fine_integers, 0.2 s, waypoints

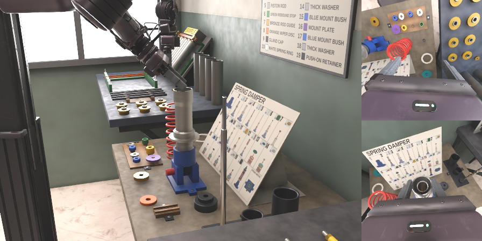R 429 -38 330, 72 0 -69, -1 -100 0, 51. L 382 289 321, 0 0 -100, 0 100 0, 110. Base. Camera 424 -1138 575, 0 95 -31, 100 -1 -3
42877,-3796,32960,28895,-92,12272,5080,38179,28893,32127,1,-31397,32,11000,0,0,0

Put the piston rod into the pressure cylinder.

42703,-3795,33017,28891,-81,12264,5080,38225,28880,32114,1,-31382,14,11000,0,3,1
